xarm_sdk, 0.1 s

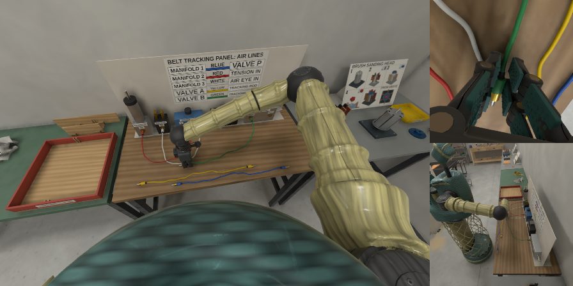R 561 120 36, 1 0 -100, -99 -15 -1, 14. Base. Head -3 53. Camera 125 -3 782, 60 -3 -80, -5 -100 0
arm.set_servo_cartesian([560.6, 119.8, 35.6, -179.5, 0.1, -81.6])
arm.set_gripper_position(104)
base.move(0.0, 0.0, 0.0)
head.move(-2.8, 52.9)

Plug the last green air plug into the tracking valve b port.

arm.set_servo_cartesian([579.5, 92.7, 72.5, -179.5, 0.1, -91.1])
arm.set_gripper_position(4)
